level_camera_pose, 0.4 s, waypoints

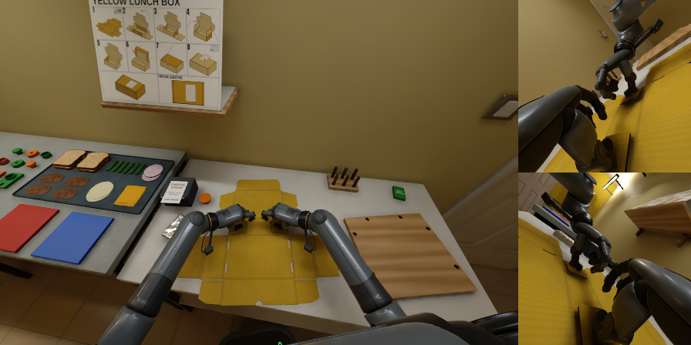R 45 675 380, -46 86 24, -75 -52 41, 17, tips 18 23 108, 26 69 109, 6 44 75, -13 40 67. L -51 677 377, 45 85 26, -74 52 -42, 18, tips 17 -22 109, 26 -69 109, 6 -44 75, -13 -40 67. Base. Camera 1503, 0 72 69, 100 0 0
R511669345454586524425448541017t500500500i500500500m500500500r500500500 L487669344545585526426552458018t500500500i500500500m500500500r500500500 B500500500

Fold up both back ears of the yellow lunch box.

R511671345454585525426448542017t500499500i500500499m500500499r500500499 L488671344545585527426552458018t500500499 B499500500
